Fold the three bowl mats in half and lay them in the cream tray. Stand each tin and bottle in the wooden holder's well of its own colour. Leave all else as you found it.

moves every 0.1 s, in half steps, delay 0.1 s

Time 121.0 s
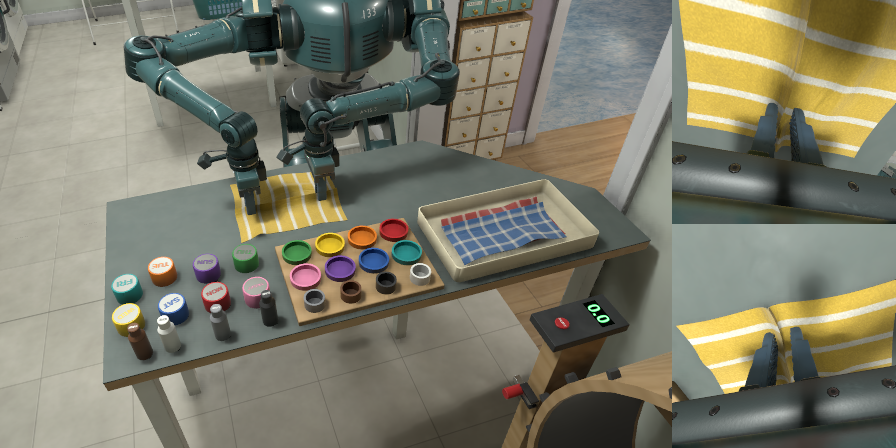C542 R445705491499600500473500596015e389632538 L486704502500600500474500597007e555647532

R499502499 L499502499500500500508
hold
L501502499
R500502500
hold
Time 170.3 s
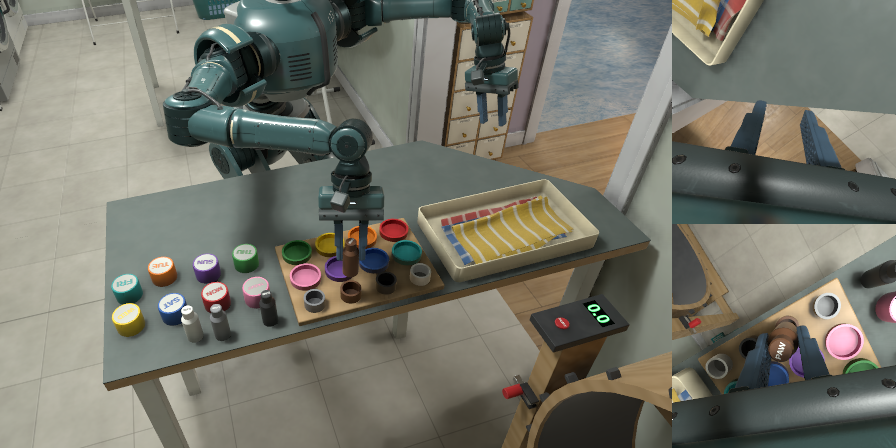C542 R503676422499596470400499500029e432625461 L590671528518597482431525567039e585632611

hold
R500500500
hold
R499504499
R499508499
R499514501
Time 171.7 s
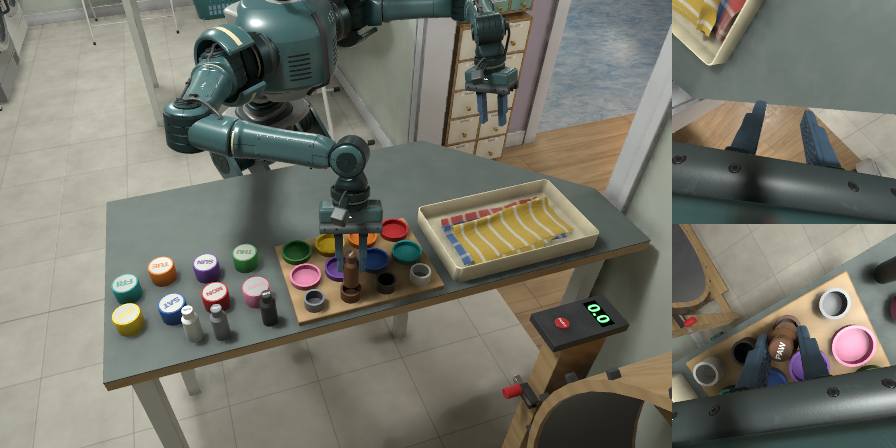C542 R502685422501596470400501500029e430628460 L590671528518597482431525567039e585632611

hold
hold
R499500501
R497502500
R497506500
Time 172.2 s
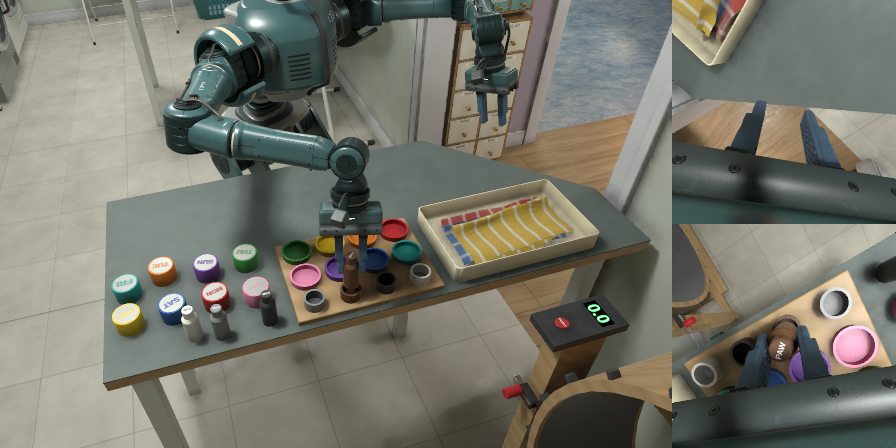C542 R502685422501595470400501500029e430628460 L590671528518597482431525567039e585632611

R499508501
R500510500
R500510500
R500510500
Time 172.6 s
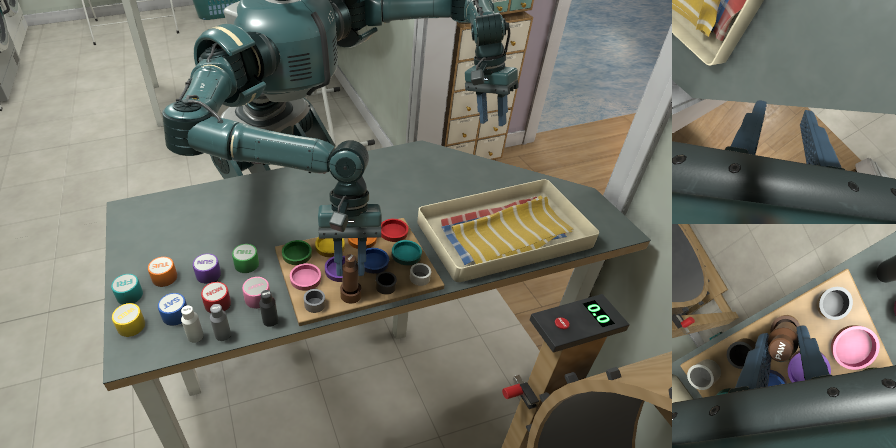C542 R502687422500596470400501500029e430629460 L590671528518597482431525567039e585632611

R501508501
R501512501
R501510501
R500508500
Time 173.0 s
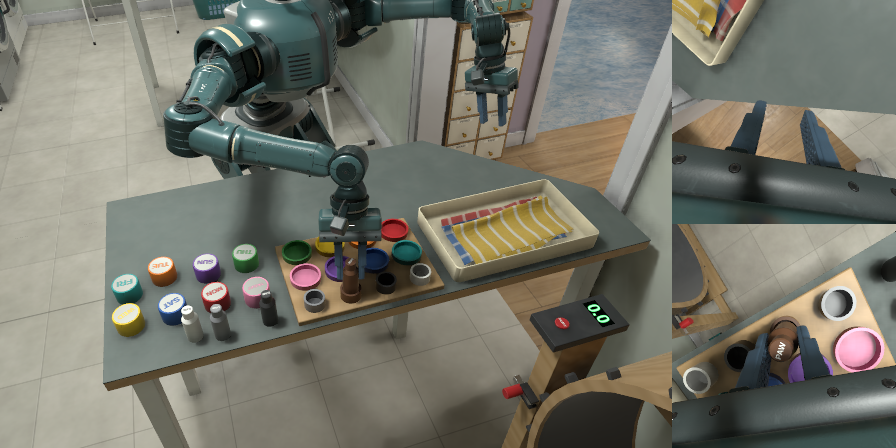C542 R502689422501595470400501500029e430630460 L590671528518597482431525567039e585632611

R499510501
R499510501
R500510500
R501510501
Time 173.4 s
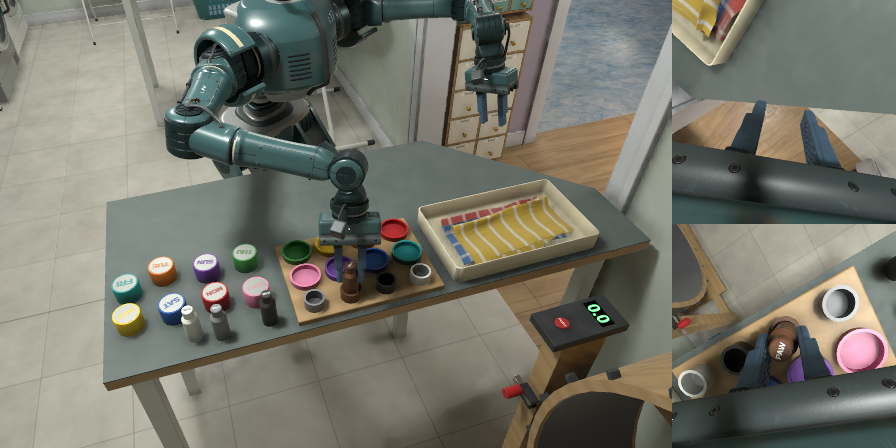C542 R502692422501595470400501500029e430631460 L590671528518597482431525567039e585632611

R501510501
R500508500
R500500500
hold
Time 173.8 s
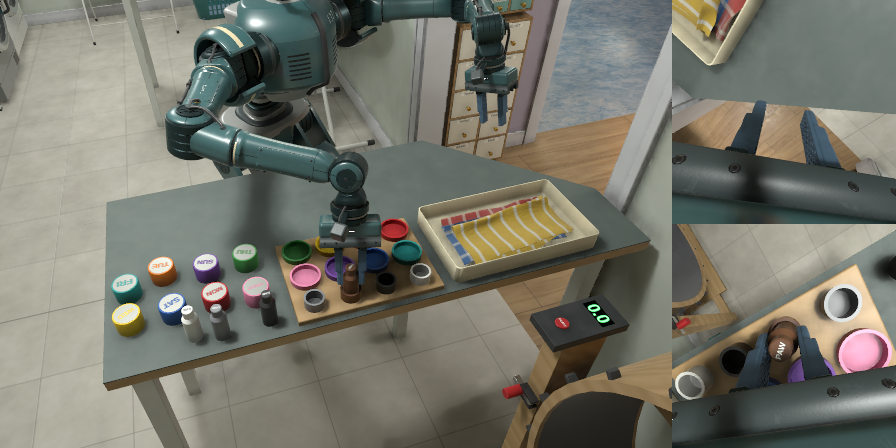C542 R502692422501595470400501500029e430631460 L590671528518597482431525567039e585632611

hold
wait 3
R500500500500500500510
R499500501500500500509
hold
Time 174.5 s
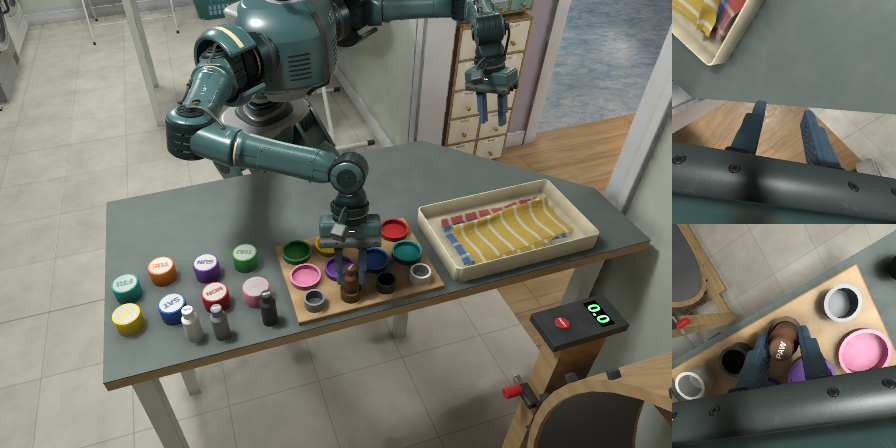C542 R502693422501595470400501500038e430631460 L590671528518597482431525567039e585632611

R500500500
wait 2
R500498500
R502488504
R502476507
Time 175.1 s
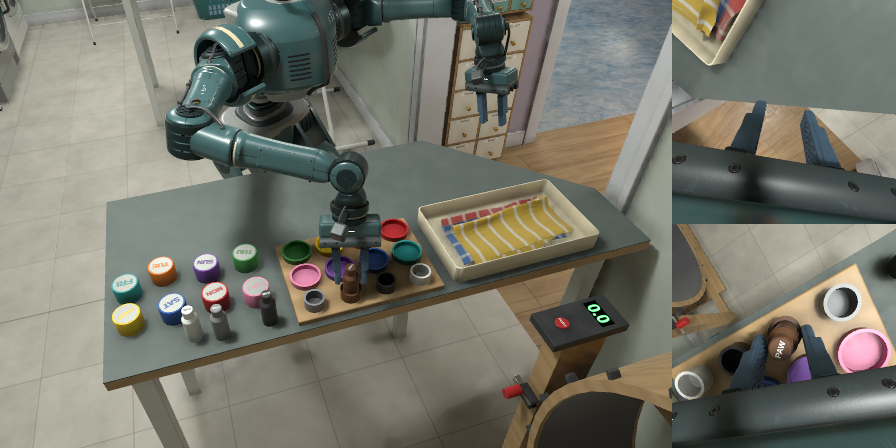C542 R502692423501596470400501500038e430631460 L590671528518597482431525567039e585632611

R500462511
R496450513
R483438512500502500500
R469438509500506500500
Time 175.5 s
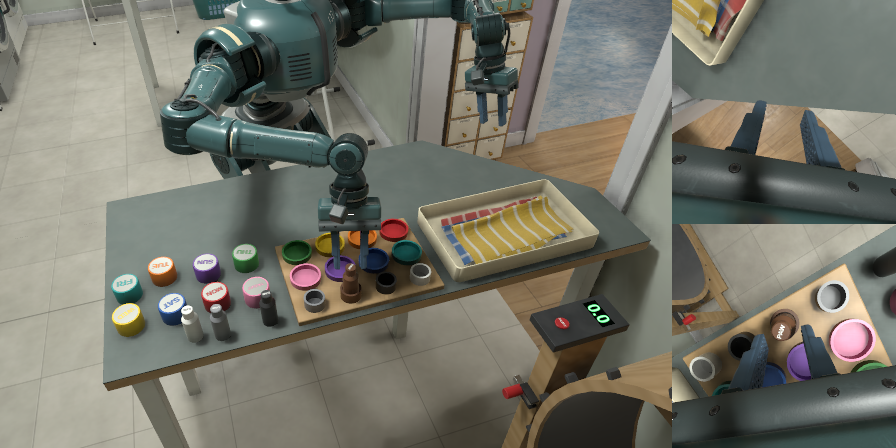C542 R501681425501595470400501501038e427627460 L590671528518597482431525567039e585632611

R456456503500512500500
R445478494500516500503
R433490489501522501500
R425492486501526501500
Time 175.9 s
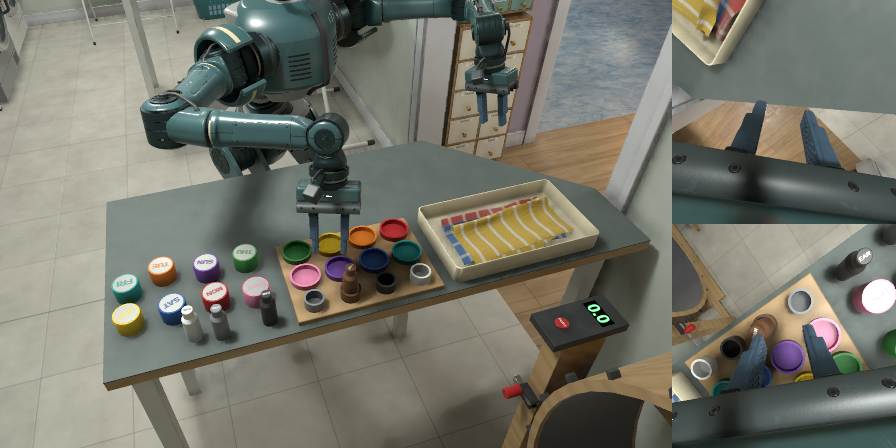C542 R489674424497596471401501513041e418627462 L590671528518597482431525567039e585632611

R418494482500530500500
R415496482500532500503
R415496482500532500500
R419498481500530503500
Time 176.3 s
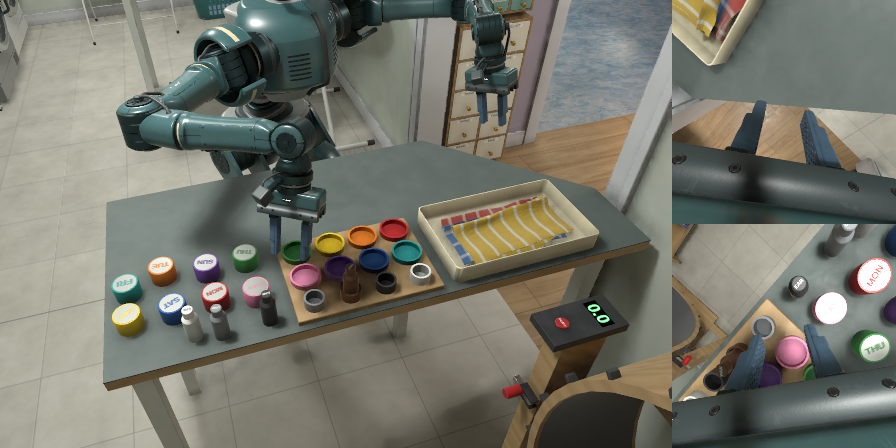C542 R470673420490596472407501536044e406629465 L590671528518597482431525567039e585632611

R423502479500528503500
R427504478500526500500
R427508475500524500500
R429512473500522500500
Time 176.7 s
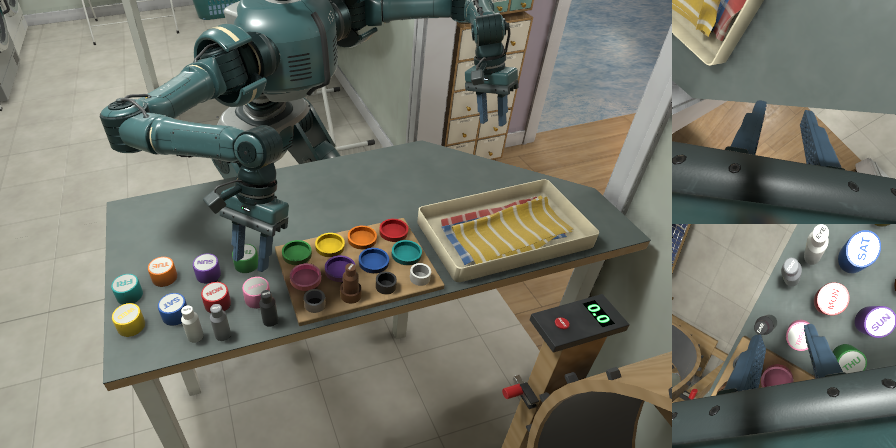C542 R453674415484596475416500554044e398632468 L590671528518597482431525567039e585632611

R431516471500522500500
R434516468500522500500
R440518470500520503500
R448518473500516503500
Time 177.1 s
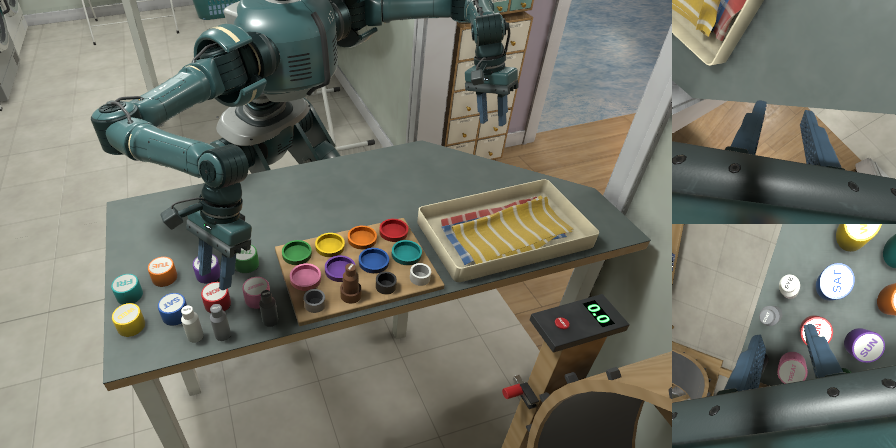C542 R438677409480596478426500567044e394634470 L590671528518597482431525567039e585632611

R461514480500512500500
R474510486500508500500
R488504492
R497500497
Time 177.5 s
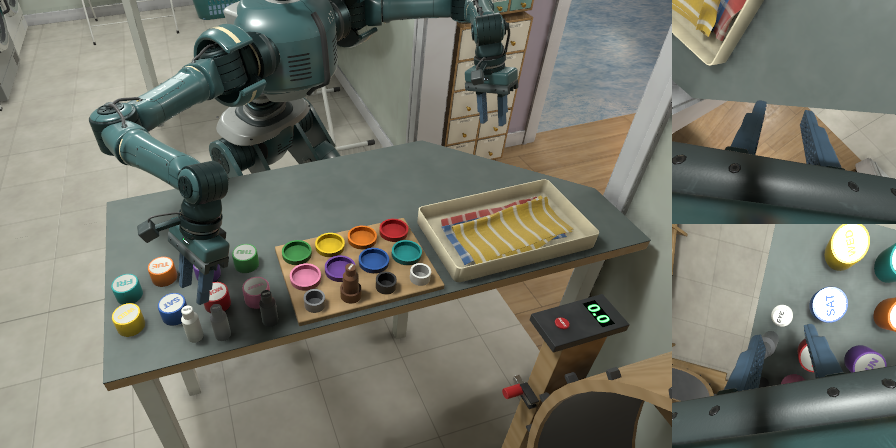C542 R432680405478596480431499572044e393635470 L590671528518597482431525567039e585632611

hold
hold
R499506499500504500500
R498512496499508499500
R498518496499510499500
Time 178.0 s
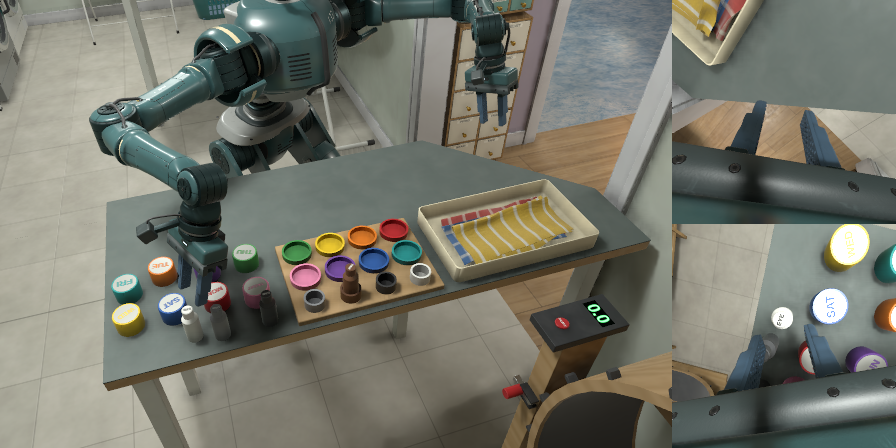C542 R432681405478596480433500574044e393635470 L590671528518597482431525567039e585632611

R497524494500512500500
R494530492500512500500
R494532492500510500500
R493534493500506500500e503498500
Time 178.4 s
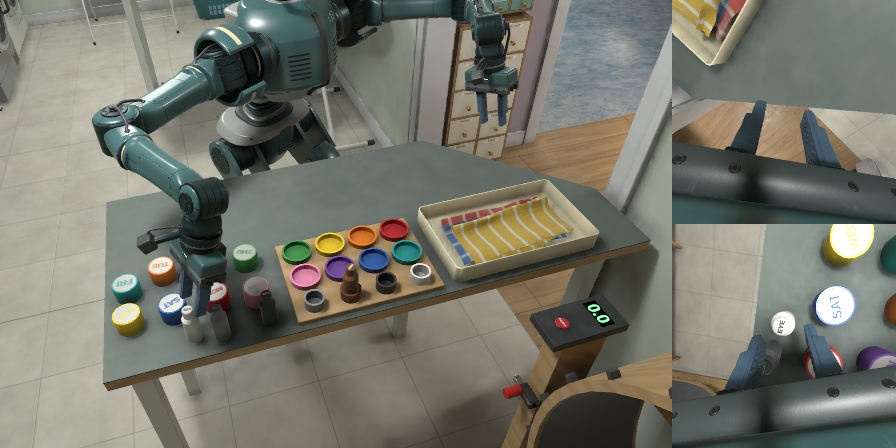C542 R431687403477596482439500580044e394636470 L590671528518597482431525567039e585632611

R493534493e503498500
R493530493
R494526494
R494520497
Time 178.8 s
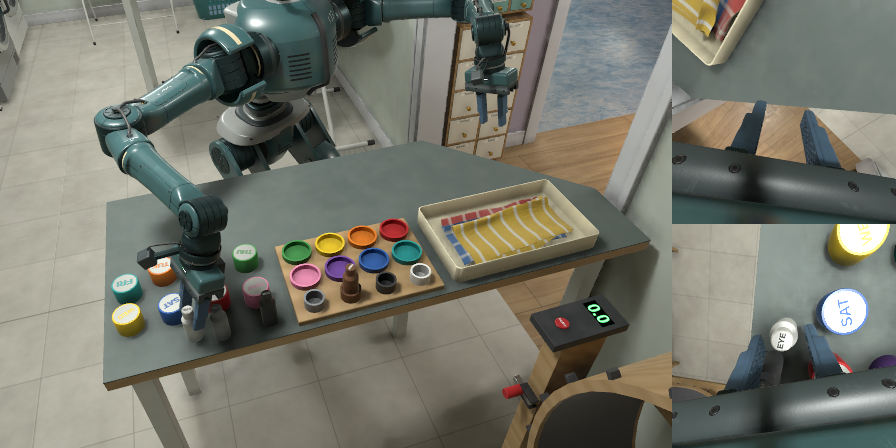C542 R429694402476596482440500580044e395636469 L590671528518597482431525567039e585632611

R496514499
hold
hold
hold
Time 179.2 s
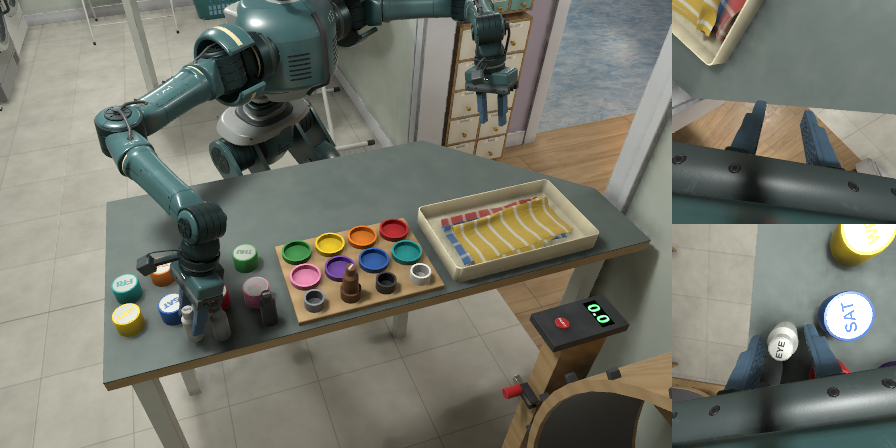C542 R429696402476596482440500580044e395636469 L590671528518597482431525567039e585632611

R500500500500500500496
hold
R500500500500500500496
hold
R500500500500500500496
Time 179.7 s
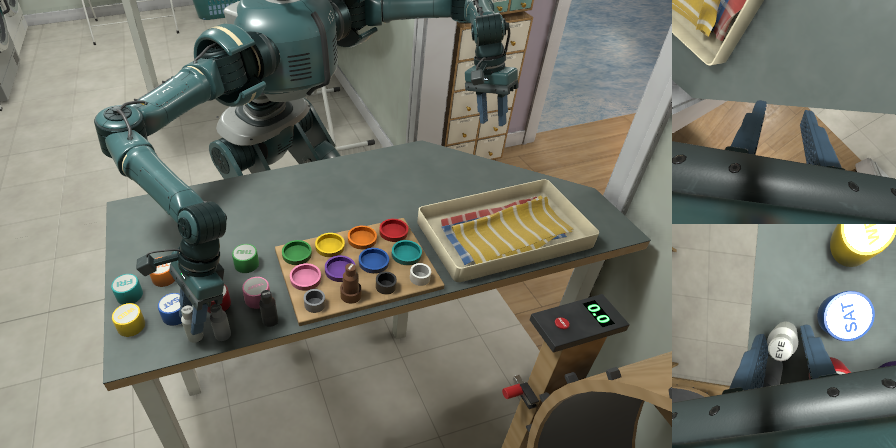C542 R429696402476596482440500580037e394636469 L590671528518597482431525567039e585632611

hold
R500500500500500500496
hold
R500500500500500500496
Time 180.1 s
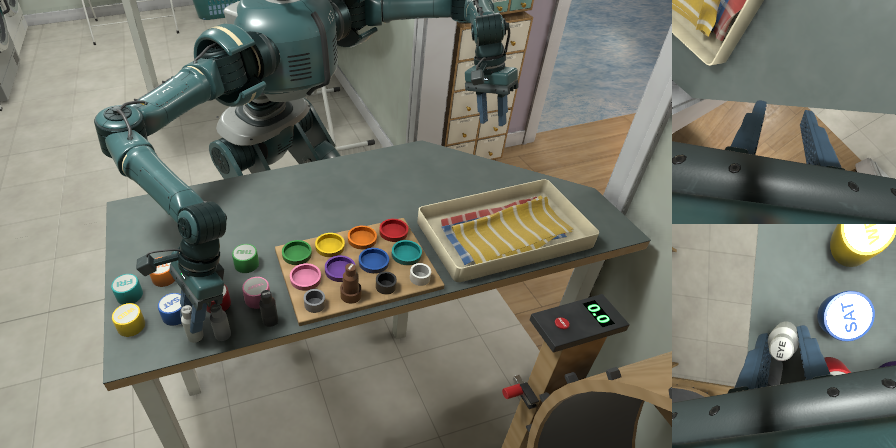C542 R429696402476596482440500580029e394636469 L590671528518597482431525567039e585632611

hold
R500500500500500500496
R500500500500500500505
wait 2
R500488500
R500472500
R500456500
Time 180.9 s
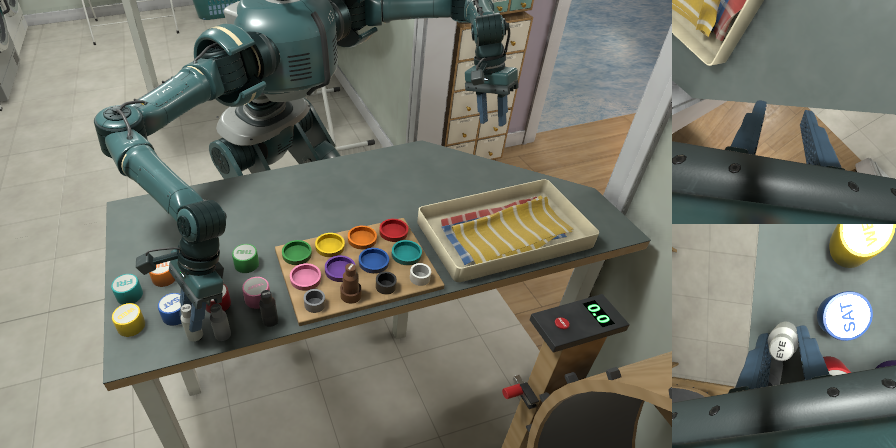C542 R429693402476596482440500580029e394636470 L590671528518597482431525567039e585632611

R500444500
R500434500
R503432500
R516432504500494500500
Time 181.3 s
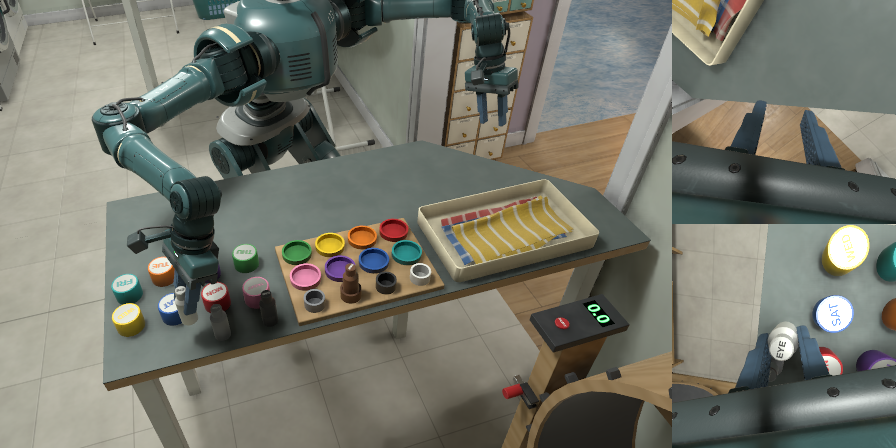C542 R429679402477596482440500580029e395634469 L590671528518597482431525567039e585632611

R531434508500488500500
R546450513500484500500
R557472516500480500500
R563486518500478500500e518484492
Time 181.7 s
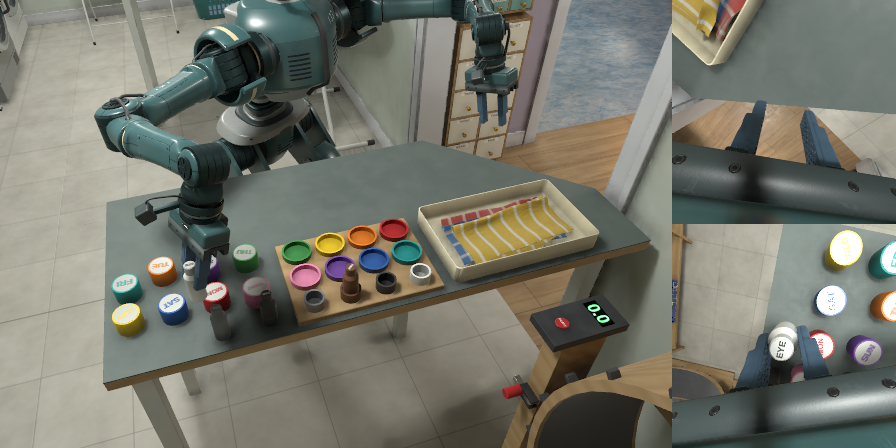C542 R439668404479596479431501572029e398631468 L590671528518597482431525567039e585632611

R563496518500478500500
R566500518500478500500
R568502521500478500500
R571498521500478500500
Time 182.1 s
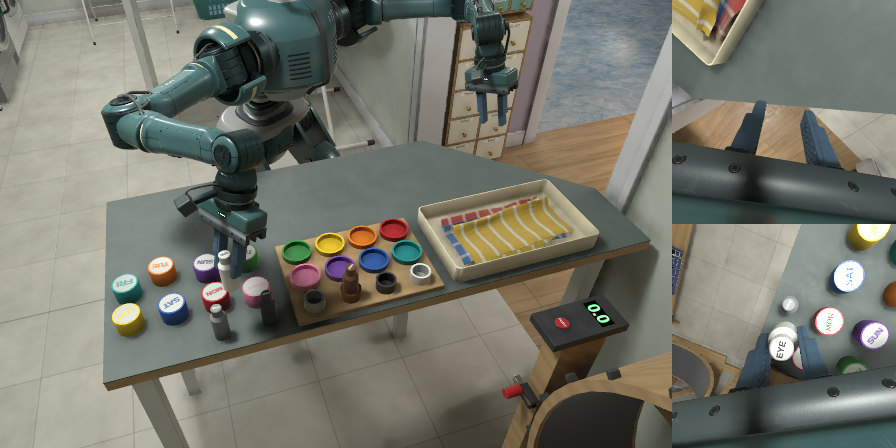C542 R453668409483595476419500559029e403629466 L590671528518597482431525567039e585632611

R573498522500478500500
R574500524500478500500
R574500524500478500500
R576500525500476500500e541482492
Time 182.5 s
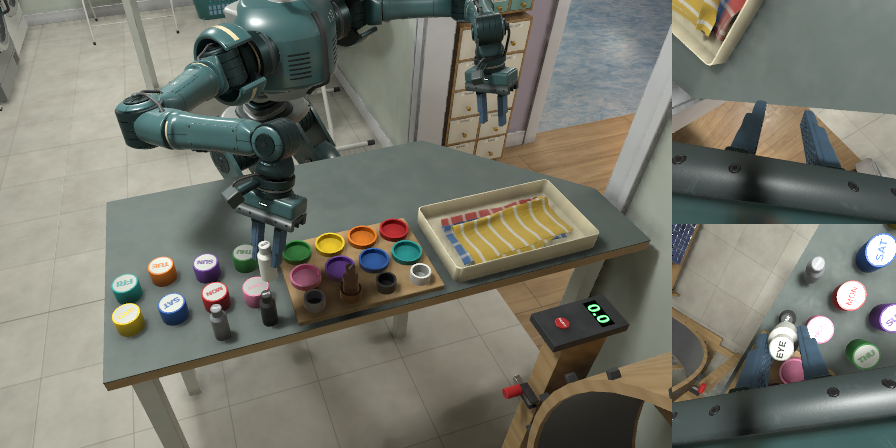C542 R469667414487595473411500545029e411627463 L590671528518597482431525567039e585632611

R578500525501476499500
R578498525501478499500
R578500525500478500500
R578500525500478500500
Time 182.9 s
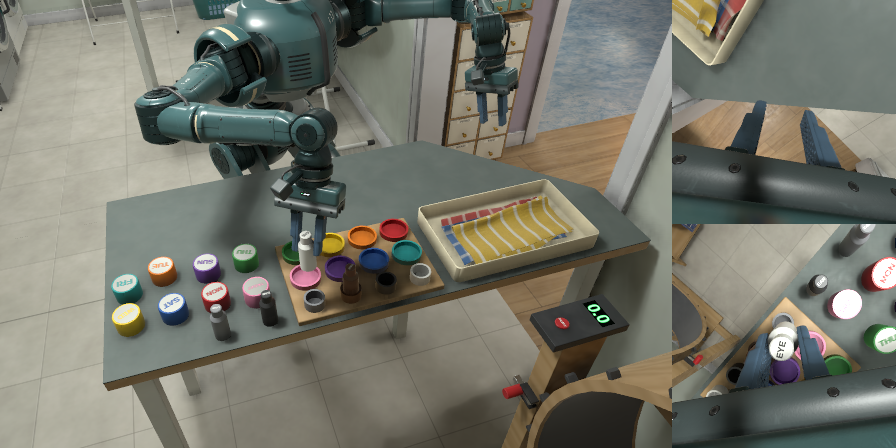C542 R487668420492596472404500528029e422624462 L590671528518597482431525567039e585632611

R580498523500478500500
R578498522500478500500
R576500522500478500500
R576500522499478499500
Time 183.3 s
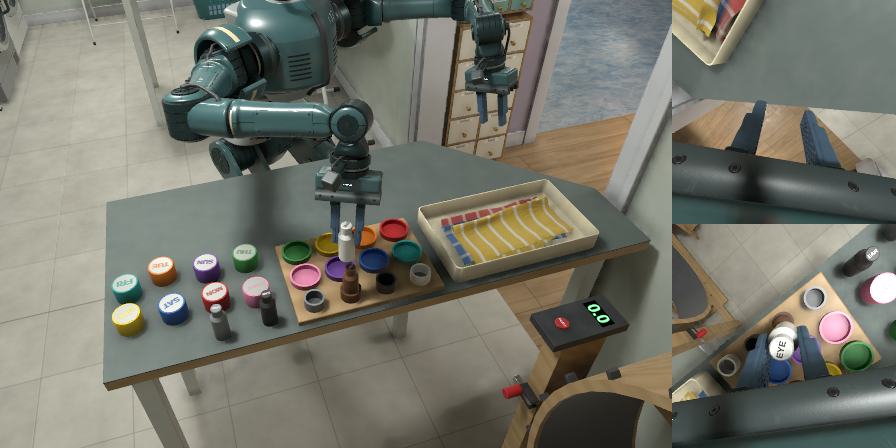C542 R505667425496596471401500511029e435622461 L590671528518597482431525567039e585632611

R574500521499480499500
R571500518500480500500
R570500517500480500500
R570510517500482500500
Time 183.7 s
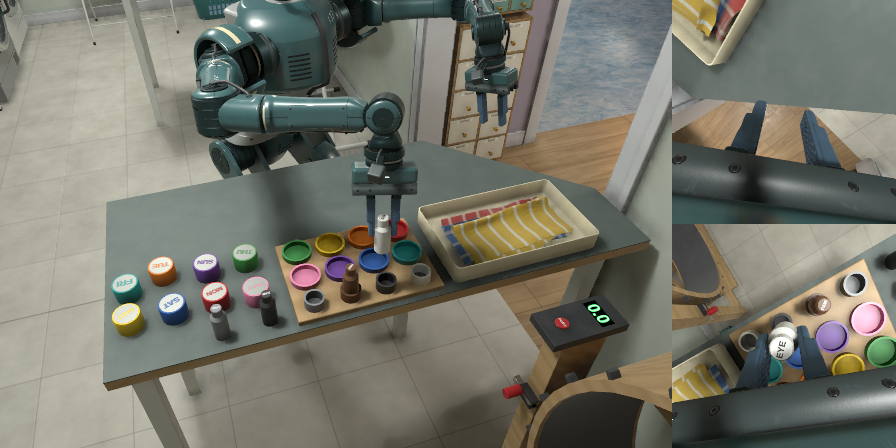C542 R521667429501595470400500495029e447622463 L590671528518597482431525567039e585632611

R567522514500482500500
R558530511500484500500
R548532510500488500500
R537526508499490499500
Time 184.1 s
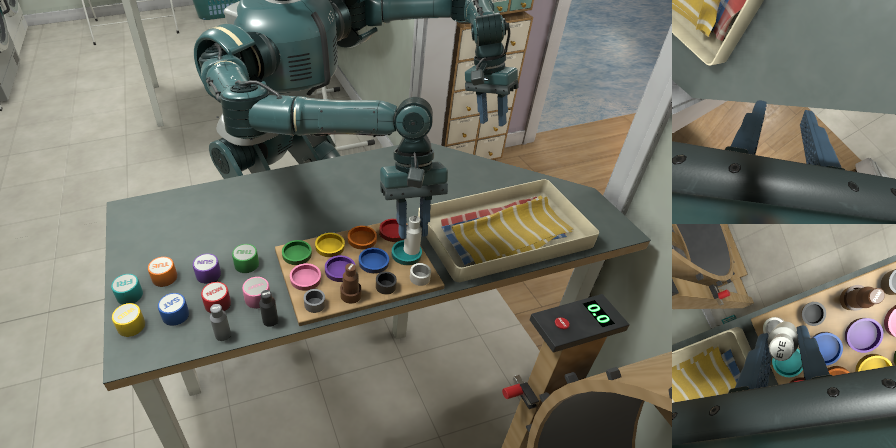C542 R534673432504596471401500484029e458625465 L590671528518597482431525567039e585632611

R526518505499492499500
R511508503
hold
R500500500
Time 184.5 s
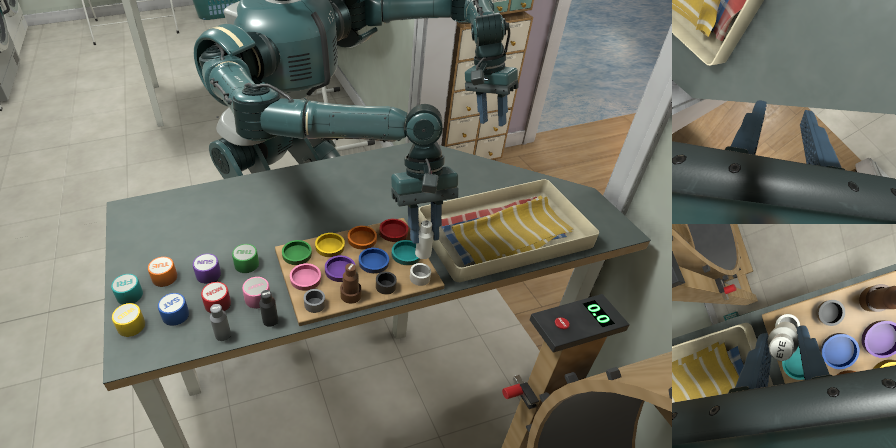C542 R537676433506595470402500481029e461626466 L590671528518597482431525567039e585632611

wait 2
R500504500
R500508500
R499514499
R499518499
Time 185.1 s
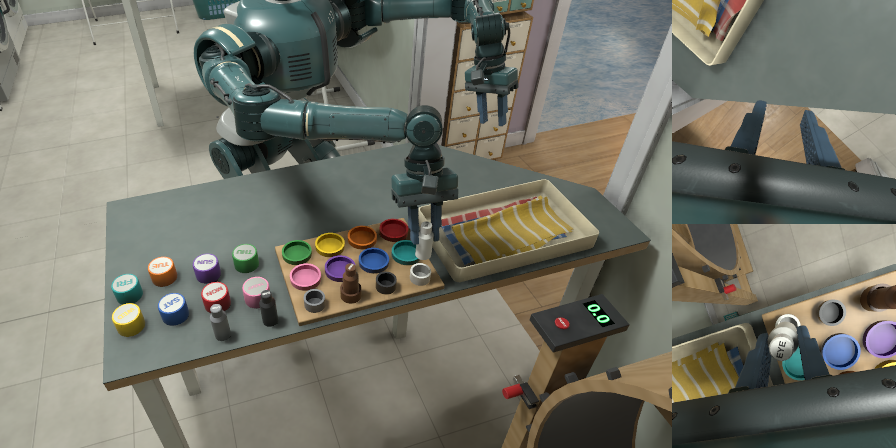C542 R537677433506595471402500481029e461627466 L590671528518597482431525567039e585632611

R500522500
R500524500503500500500
R500522500
R500518500500500500500
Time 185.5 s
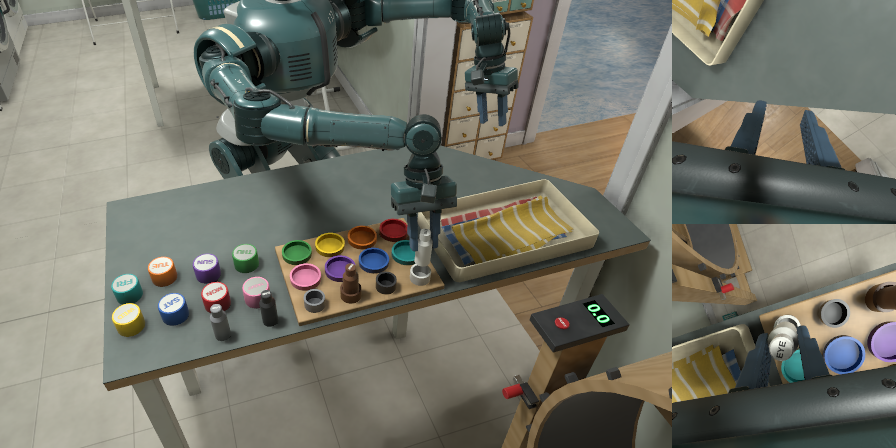C542 R537682432506596472402500481029e461629466 L590671528518597482431525567039e585632611

R500514500
R500510500
hold
hold
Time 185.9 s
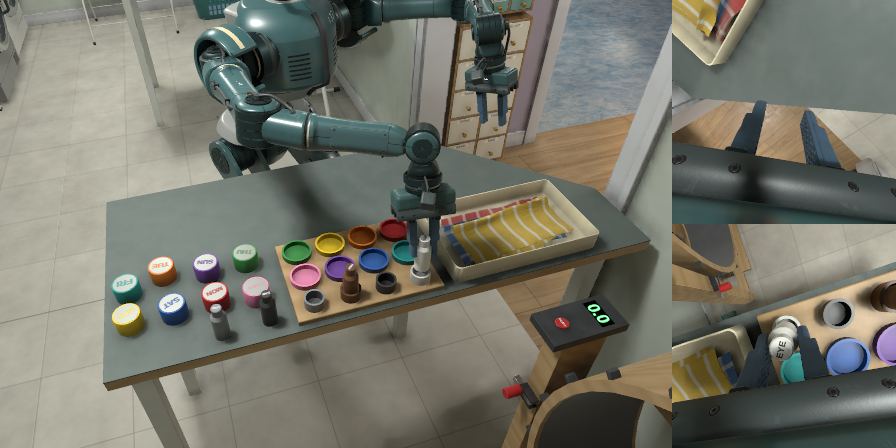C542 R537685432506596471402500481029e461630465 L590671528518597482431525567039e585632611

hold
R500500500
R499502501
R499506501
R500510500
R500510500
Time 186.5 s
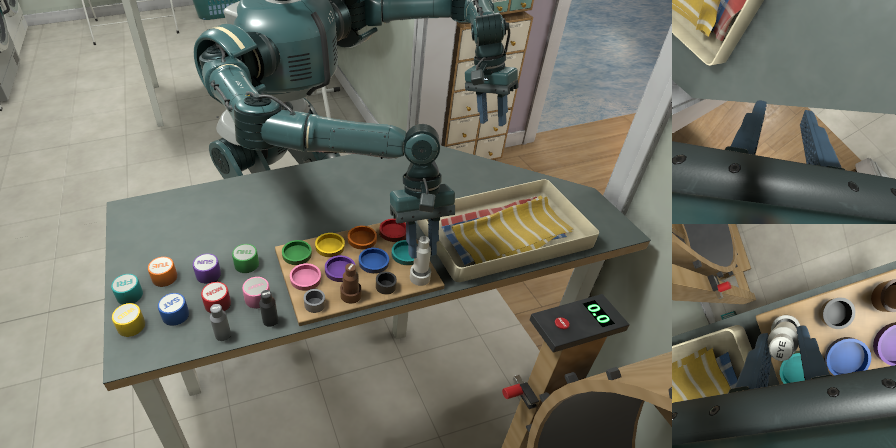C542 R537686433506596471402500481029e461631465 L590671528518597482431525567039e585632611

R500510500
R500510500
R500510500
R500510500
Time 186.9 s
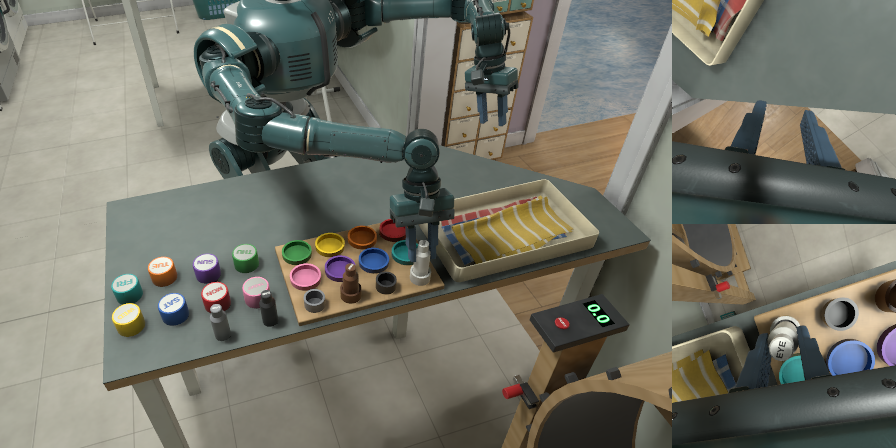C542 R537689433506596471402500481029e461632465 L590671528518597482431525567039e585632611

R500510500
R500510500
R500510500
R500510500
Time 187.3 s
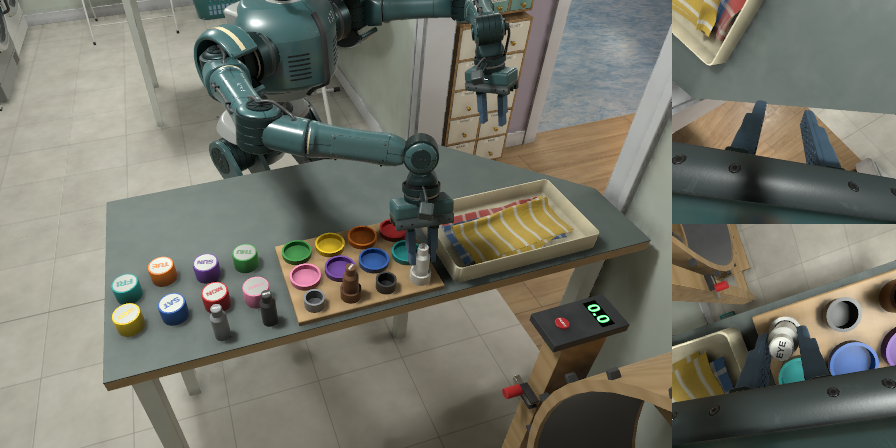C542 R537691433506596471402500481029e461633465 L590671528518597482431525567039e585632611

R500510500
R500510500
R500510500
R500510500
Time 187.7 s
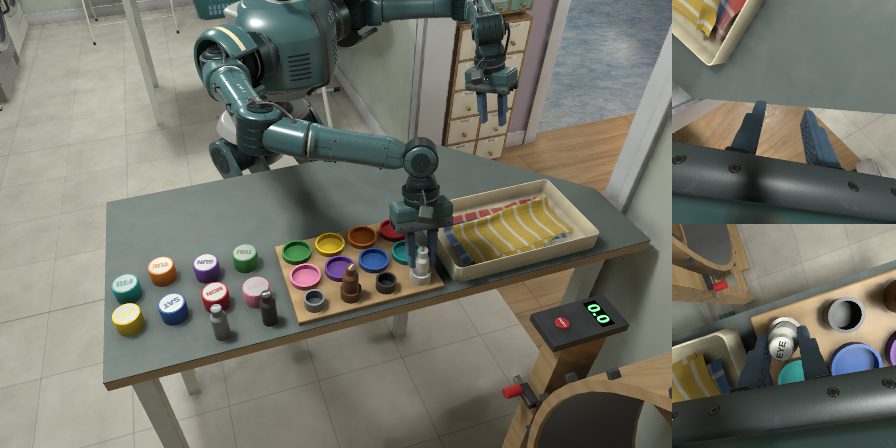C542 R537692433506596471402500481029e461634465 L590671528518597482431525567039e585632611

R500500500
hold
hold
hold
hold
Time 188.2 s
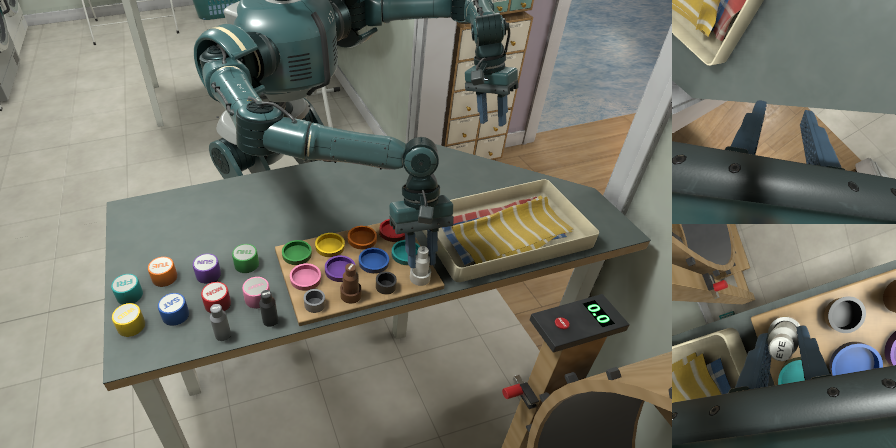C542 R537692433506596471402500481029e461633465 L590671528518597482431525567039e585632611

hold
R500500500500500500510
R500500500500500500509
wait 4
R499488504
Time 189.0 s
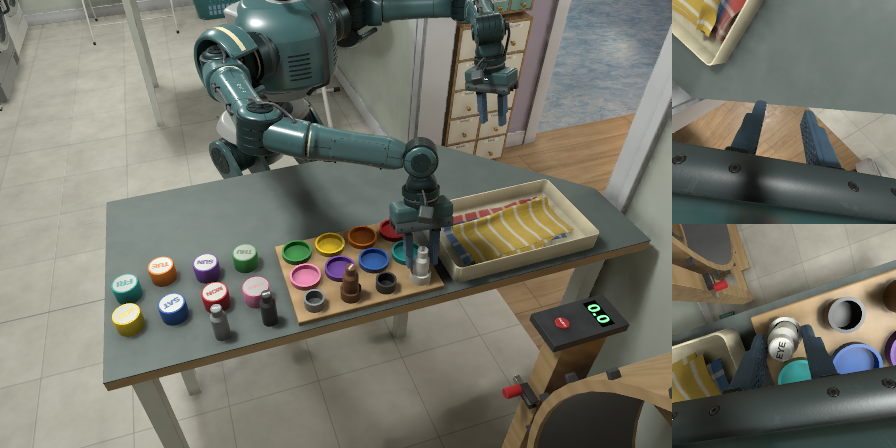C542 R537692433506596471402500481038e461633465 L590671528518597482431525567039e585632611

R499474510
R497458511
R493448513
R476438510500502500500
